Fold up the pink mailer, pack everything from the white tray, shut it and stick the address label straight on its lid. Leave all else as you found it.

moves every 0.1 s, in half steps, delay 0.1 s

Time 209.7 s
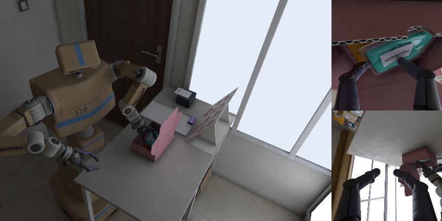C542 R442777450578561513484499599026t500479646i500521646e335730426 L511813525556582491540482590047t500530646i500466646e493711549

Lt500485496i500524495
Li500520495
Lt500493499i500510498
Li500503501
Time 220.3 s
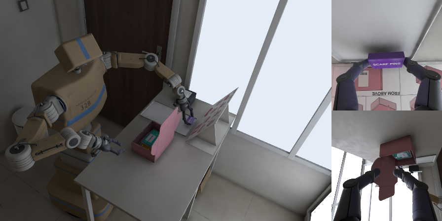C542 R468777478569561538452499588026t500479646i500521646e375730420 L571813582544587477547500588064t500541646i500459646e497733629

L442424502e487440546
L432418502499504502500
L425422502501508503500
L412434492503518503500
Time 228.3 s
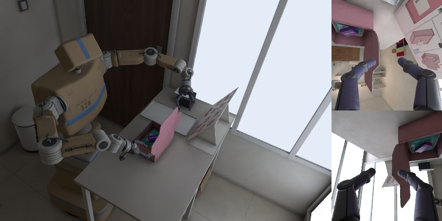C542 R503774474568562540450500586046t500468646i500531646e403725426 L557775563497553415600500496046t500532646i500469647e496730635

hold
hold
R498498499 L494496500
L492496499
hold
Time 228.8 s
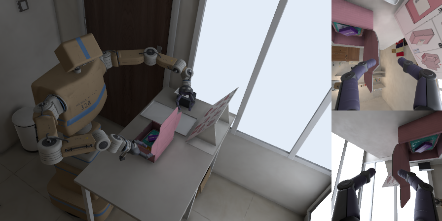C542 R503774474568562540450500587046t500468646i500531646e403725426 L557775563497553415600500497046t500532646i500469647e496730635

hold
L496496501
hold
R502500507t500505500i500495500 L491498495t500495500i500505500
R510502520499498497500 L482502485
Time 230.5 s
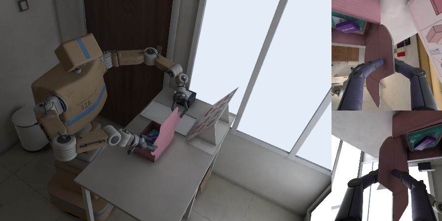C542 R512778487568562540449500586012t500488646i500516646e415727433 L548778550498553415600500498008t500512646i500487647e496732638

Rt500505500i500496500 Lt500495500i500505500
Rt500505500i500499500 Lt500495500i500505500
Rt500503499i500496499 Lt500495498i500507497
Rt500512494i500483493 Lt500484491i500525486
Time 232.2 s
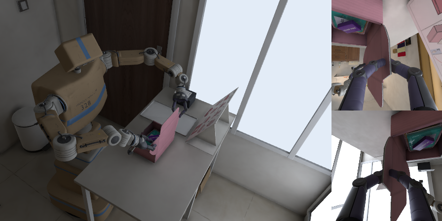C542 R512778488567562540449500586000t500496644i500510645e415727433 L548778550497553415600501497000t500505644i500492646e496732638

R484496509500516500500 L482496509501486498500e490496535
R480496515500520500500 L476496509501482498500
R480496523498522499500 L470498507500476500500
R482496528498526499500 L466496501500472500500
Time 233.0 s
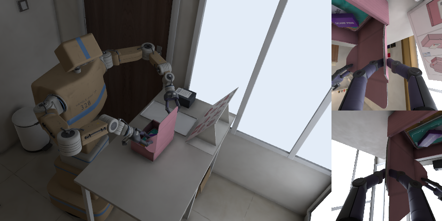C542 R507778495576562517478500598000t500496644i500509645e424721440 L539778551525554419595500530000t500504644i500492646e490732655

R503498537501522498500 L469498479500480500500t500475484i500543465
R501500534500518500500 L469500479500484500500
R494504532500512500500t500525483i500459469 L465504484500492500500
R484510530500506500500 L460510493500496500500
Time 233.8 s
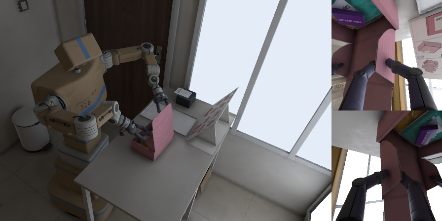C542 R501782505580561502497501600000t500498642i500510646e435718456 L528782552542552425588499548000t500505643i500491647e488736659

R470550528 L457548502501510504500
R475552523501494503500e513528513 L462548500501512504500
R478552520501492503500 L466548499501514503500
R481548519501490503500 L469544498502514501500e498518499
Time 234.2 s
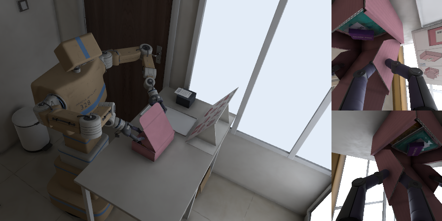C542 R495791509580560503495501600000t500498642i500511647e438723459 L521792555540552425589500546000t500504642i500491648e486741663

R484544516 L475540498e501512498
R488536511501492503500 L480532496501512503500e501512496
R493518508 L487512494t500475484i500545463
R496500507 L491494491
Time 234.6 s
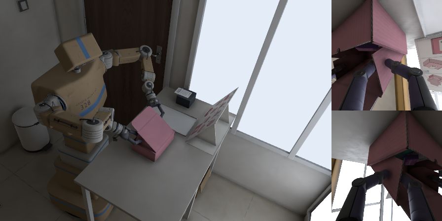C542 R492799510579560506492501600000t500499641i500512647e439728458 L519800557537553423590500543000t500503642i500490648e485744664

R497496508
R497500508
hold
hold
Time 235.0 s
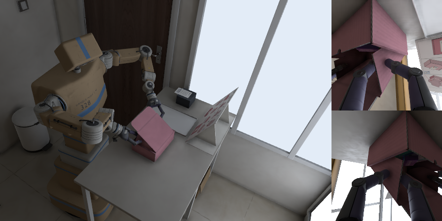C542 R492798510579561506492501600000t500498642i500512647e438728458 L519799557536553423590500543000t500504642i500490648e485743664

hold
R499494508501498503500t500517490i500466479 L492490491500504500500t500482490i500535477
R502486507501500503500t500505498i500489496 L496482492t500495498i500511495
R504482508t500499500i500501500 L497478491500504500500t500501500i500499500
R504482506501498503500t500497500i500504500 L499478491t500503500i500496500
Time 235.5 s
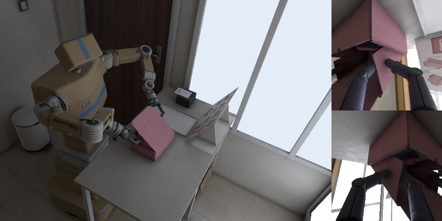C542 R493796510579561505493501600000t500498642i500512647e439726458 L519797557537553423590500543000t500504642i500490648e485742664

R503484503501500503500t500495500i500506499 L499478489500502500500t500506500i500494499
R503482499499502502500t500477503i500518499 L503478491500498500500t500523502i500480498
R503484499500504500500t500461503i500527499 L503480492500496500500t500537502i500473498
R503486499500504500500t500449500i500535499 L502486494t500540501i500479499
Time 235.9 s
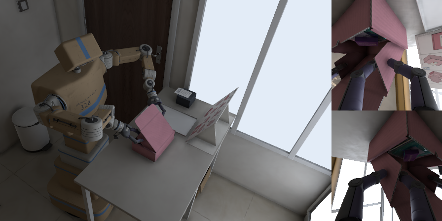C542 R494793510579562505494500600022t500484644i500522647e438723459 L520793556537552423590500544023t500518644i500479647e486740663

R503486499t500456500i500537500 L502486494t500517501
R499486497t500467501i500537500 L501486496t500499501i500497500
R491484497t500483502 L496484505t500491501
R480478497 L491480516
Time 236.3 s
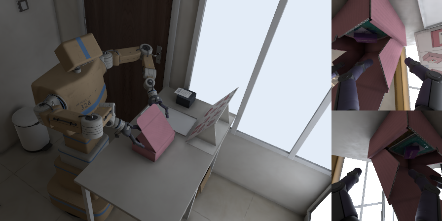C542 R495790509579562504495500600119t500430646i500566648e438721460 L521791555538553424590500544062t500542646i500463647e486739663

R469472498t500496499e492458510 L484474528500498500500
R460468499t500498499e489438520 L480472535
R456466498e485432527 L477472537
R461470497e483438526 L481474532
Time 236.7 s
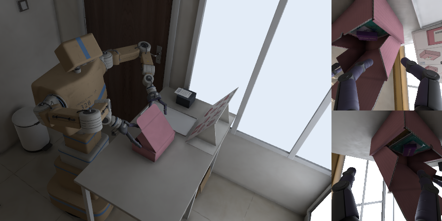C542 R488785509579561504495500600126t500425646i500574647e436709464 L518786562538553424589500545058t500538646i500463647e481737670

R476482496e489464515 L488484517
L494492504
hold
hold
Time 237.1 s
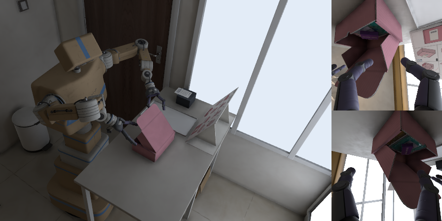C542 R485782509579562504495500600126t500425646i500574647e434704466 L516783565538553424589500545058t500538646i500463647e479736672

hold
hold
R494498500
R494498500
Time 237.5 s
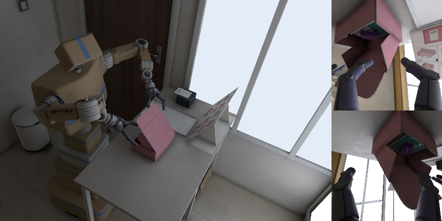C542 R485782509579562504495500600126t500425646i500574647e434704466 L516783565538553424589500545058t500538646i500463647e479736672

hold
hold
R493498489504494499500 L501486503503506499500
R488498479507486498500 L504472508504512499500
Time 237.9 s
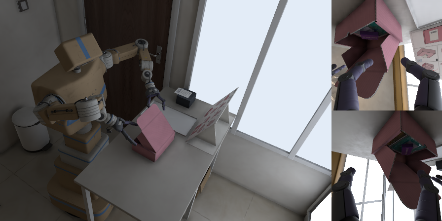C542 R484782509579562504495500600126t500425646i500574647e433705463 L516783565538553424590500545058t500538646i500463647e478735673

R483500463512478496500 L507456511507516498500
R481502456516470495500 L508444513509520499500
R487504456517468493500 L510442514511524499500
R496508461516468489500 L511442516511524497500
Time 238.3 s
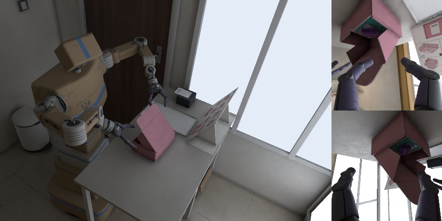C542 R481783502577559523478491597126t500425646i500574647e413726431 L518774568528556422595497533058t500538646i500463647e477730674

R510516472517468487500 L509446511509524497500
R519524481517468487500 L508450503509524499500
R525530487519468487500 L506456487507524498500
R530534491519468487500 L503464478507524498500e524464460
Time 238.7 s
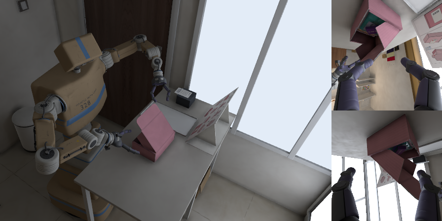C542 R484787497574550546456483588126t500425646i500574647e396743423 L520763569516561423599494515058t500538646i500463647e480725670

R532538494519470487500 L499470466507524498500
R533540496519470487500 L498476457507524498500
R532540498517470487500 L494482449505524497500
R532540498516470489500 L491486444505526497500
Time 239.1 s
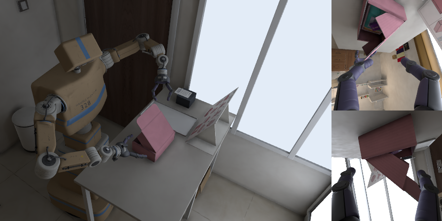C542 R491795496564536567436477574126t500425646i500574647e399751425 L520758561502565424600492497058t500538646i500463647e485718659

R532540498516470489500 L489492444505526497500
R532538500516472491500 L487496445503524497500
R528532511513478492500 L486500447503524499500
R526524523510484495500 L482504447503526499500
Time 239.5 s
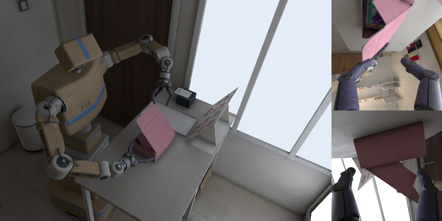C542 R498804496551523583420475555126t500425646i500574647e411760433 L517757549489568427597491478058t500538646i500463647e490714645

R523516531505492497500 L479510449501524498500
R520508536501498498500 L477514450501524498500
R516504535 L476518452501524498500
R511502529 L476518452501524498500
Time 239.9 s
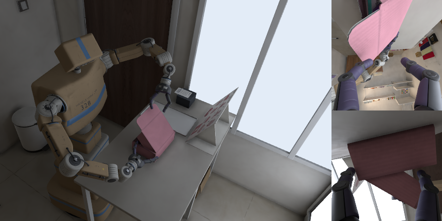C542 R503807503546519587417475549126t500425646i500574647e417764440 L513760538476569431591491460058t500538646i500463647e493714631

R508502520 L482514460501520498500
R506500515t500501501 L484508472500514500500
L490504486
L494500498498502499500
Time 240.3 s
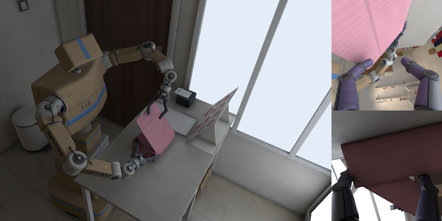C542 R505808507546519587417475550126t500425646i500574647e419765441 L509763530468569435585491448058t500538646i500463647e494714622

hold
hold
hold
Rt500501500
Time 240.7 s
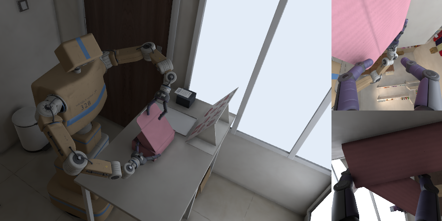C542 R505808507546519587417475550126t500425646i500574647e419765441 L509764530468569435585490448058t500538646i500463647e494714623

R499496504 L499498502
Rt500501500 L501498504
hold
hold
hold
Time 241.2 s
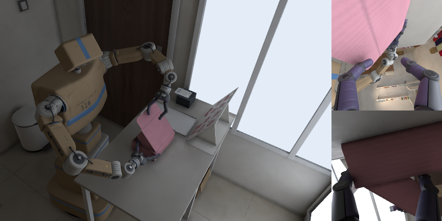C542 R505808507546519587417475550126t500426646i500574647e419765441 L510764531468569435585490448058t500538646i500463647e494714623

R496498505 L484510511
R496498507 L470522520
L470524521
L477520518
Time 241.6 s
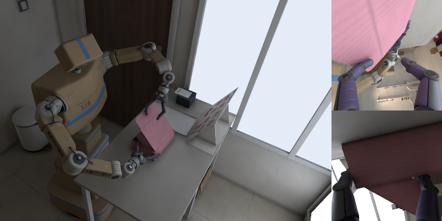C542 R505808508546519587417475550126t500426646i500574647e419765441 L506767534468569435585490448057t500538646i500464647e494717628

L479522512
Rt500499500 L482524511
L484530509i500497500
L487534508
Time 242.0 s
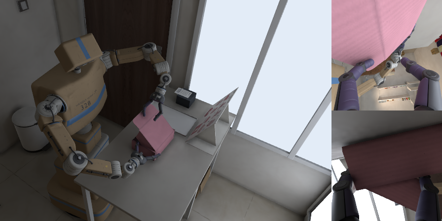C542 R505809508546519587417476550126t500424646i500574647e419765441 L503772536468569435585490448056t500538646i500466646e495720632

L490538505i500496501
Rt500502500i500500499 L494542504501500498500i500495501e503514497
Rt500502501 L500540500497500491500i500494501e503512503
Rt500502501 L503534497493500483500i500494501e504522508
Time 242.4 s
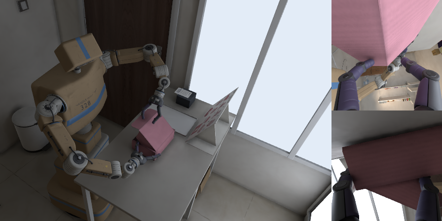C542 R505809508546519587417476550126t500425646i500573647e419765442 L502780536469569434585488448056t500538646i500466646e495723633

L506530496489500482500i500493502e503522511
Rt500502501 L510526495489500482500e502520507
Ri500502500 L513520494
Ri500503500 L515518492i500502501
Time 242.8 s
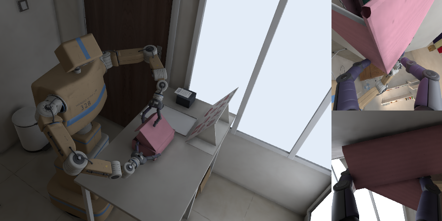C542 R505808508546519587417476550126t500425646i500573646e419765441 L504785535475567430583477449064t500538646i500457647e496726635

L516516491502498501500i500504500
L513512492503498503500i500505500
Rt500503500 L508506496i500507500
Ri500500499 L503502499500500500500i500507500
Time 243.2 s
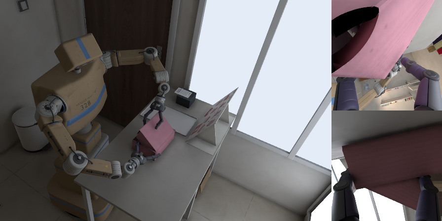C542 R505808508546519587417476550126t500425646i500575647e419765442 L507787533474568431583479449063t500538646i500458647e496727631

Li500508500
Rt500502501i500500499
Li500507499
Li500507499
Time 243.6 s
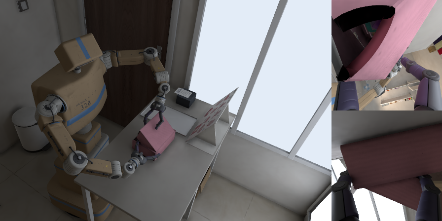C542 R505808508546519587417475550126t500425645i500574646e419765442 L507787533474568431583480448060t500538646i500461647e496728631

R497496501500498500500 L502500501i500507499
R499494497504490501500t500502502 L506502500506500502500
R500494494506482502500 L510502501511500504500i500506500
R497494489508478501500i500500501 L507500498511500506500
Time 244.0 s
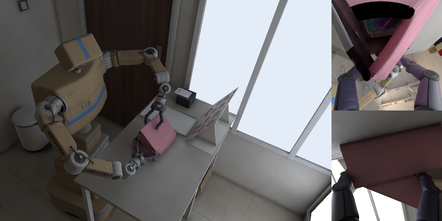C542 R505808507540518590414474544126t500424646i500575646e422765444 L508788533473570434583483447058t500538646i500463646e497726629

R493494489508478501500i500499501 L503502499507498504500
R492496493506482500500t500503501 L497504501504498501500
R495496496502488501500 L495510503503500497500
L490516505501498485500
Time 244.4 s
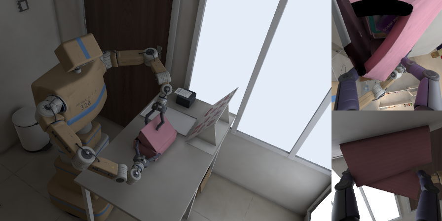C542 R505807505529513595409472531126t500426647i500574647e427767451 L508789534471572437584487447057t500538646i500464646e497726626

R496496501500498500500 L487520508496498475500i500504500
L485518508494498475500i500504500
Rt500501500 L487518506496498475500t500499500i500503500
L487524506494496473500t500498500
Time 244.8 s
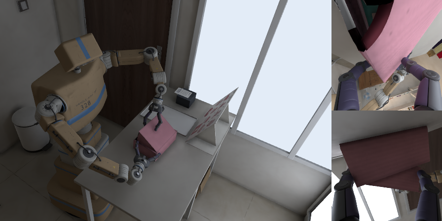C542 R504807505528513595409472530126t500426647i500574647e428767452 L505794535485574434581471449058t500539646i500464646e496727633

L485524508496496475500
L487520506499498489500i500502500
L490516505505500504500t500497500
L490512505511500516500
